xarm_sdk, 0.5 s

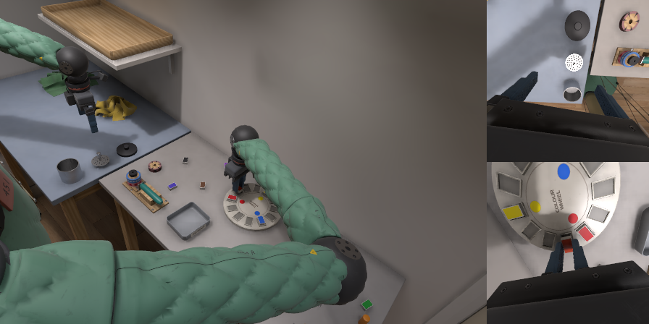R 733 73 49, 0 0 -100, -99 -17 0, 18. L 398 502 184, 0 0 -100, 0 -100 0, 110. Camera 209 -487 853, 51 54 -67, 78 -61 10
right.set_servo_cartesian([732.7, 72.6, 49.4, 179.8, -0.2, -80.2])
right.set_gripper_position(139)
left.set_servo_cartesian([397.9, 502.0, 183.7, -180.0, 0.1, 0.0])
left.set_gripper_position(850)

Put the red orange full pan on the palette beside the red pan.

right.set_servo_cartesian([732.7, 72.9, 36.6, 179.7, -0.2, -80.7])
right.set_gripper_position(0)
left.set_servo_cartesian([397.9, 501.8, 183.8, -180.0, 0.1, 0.0])
